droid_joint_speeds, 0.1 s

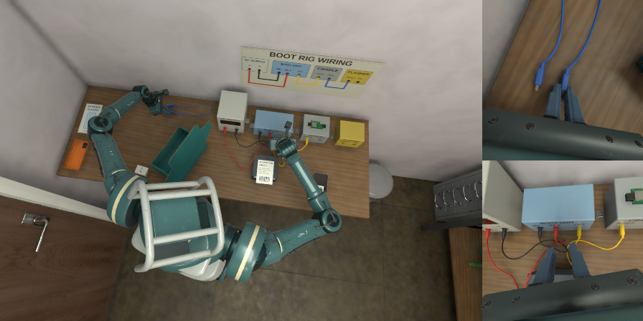R joints 67 46 -67 104 -120 70 28, 553 -163 164, 48 24 -84, 45 -89 1, 25. L joints 84 56 -118 57 -51 54 -76, 536 439 17, 16 -30 -94, -88 -47 0, 8. Torso joints 457. Base. Camera 39 -193 1322, 29 12 -95, 40 -92 0

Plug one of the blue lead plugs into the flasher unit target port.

[0.00, 0.01, 0.00, 0.01, 0.00, 0.00, 0.00, 0.78, 0.36, 0.18, -0.04, 0.30, -0.20, 0.17, 0.25, 1.00, 0.001, 0.000, 0.000, 0.00]
